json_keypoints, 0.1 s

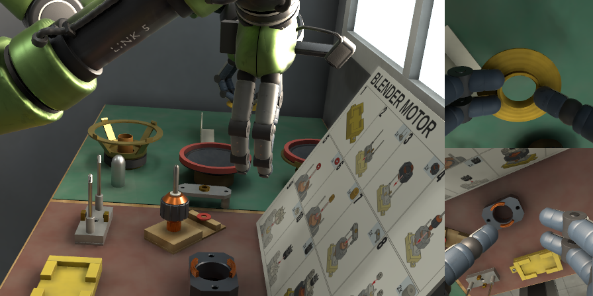R 658 -168 217, 4 2 -100, -27 -96 -3, 36, tips 0 -27 145, 12 26 147, -12 26 147. L 674 448 89, 1 0 -100, 82 -57 1, 23, tips 0 20 128, 12 -19 130, -12 -21 130. Base. Camera 602 -754 437, 3 94 -35, 100 0 7
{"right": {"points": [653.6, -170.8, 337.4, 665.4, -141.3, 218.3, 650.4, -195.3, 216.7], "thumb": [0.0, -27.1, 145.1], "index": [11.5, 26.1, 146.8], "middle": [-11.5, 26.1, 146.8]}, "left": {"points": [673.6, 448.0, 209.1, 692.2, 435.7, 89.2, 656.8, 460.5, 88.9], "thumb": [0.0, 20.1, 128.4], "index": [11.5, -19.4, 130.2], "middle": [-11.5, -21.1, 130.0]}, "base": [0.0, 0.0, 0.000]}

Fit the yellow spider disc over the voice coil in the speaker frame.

{"right": {"points": [653.4, -171.1, 337.4, 665.4, -141.4, 218.4, 650.3, -195.6, 216.6], "thumb": [0.0, -27.5, 145.0], "index": [11.5, 26.0, 146.2], "middle": [-11.5, 26.0, 146.2]}, "left": {"points": [623.8, 413.3, 243.0, 635.4, 406.5, 122.9, 610.8, 420.7, 123.1], "thumb": [0.0, 16.1, 126.4], "index": [11.5, -15.8, 128.9], "middle": [-11.5, -18.5, 129.1]}, "base": [0.0, -0.1, 0.000]}
